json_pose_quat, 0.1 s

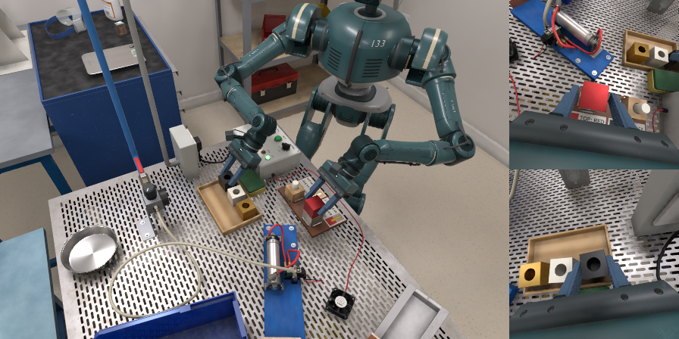R 584 -234 55, 54 -33 -77, -52 -86 1, 43. L 588 60 91, 52 -37 -77, -58 -81 0, 55. Base. Camera 1222 174 892, -61 -30 -73, -45 89 1
{"right": {"position": [0.584, -0.234, 0.055], "rotation": [0.094, 0.907, -0.250, 0.325], "gripper": 0.043}, "left": {"position": [0.588, 0.060, 0.091], "rotation": [0.105, 0.895, -0.287, 0.326], "gripper": 0.055}, "base": [0.000, 0.000, 0.000]}

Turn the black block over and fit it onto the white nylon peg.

{"right": {"position": [0.583, -0.232, 0.088], "rotation": [0.084, 0.908, -0.258, 0.319], "gripper": 0.033}, "left": {"position": [0.586, 0.059, 0.120], "rotation": [0.122, 0.893, -0.280, 0.332], "gripper": 0.060}}
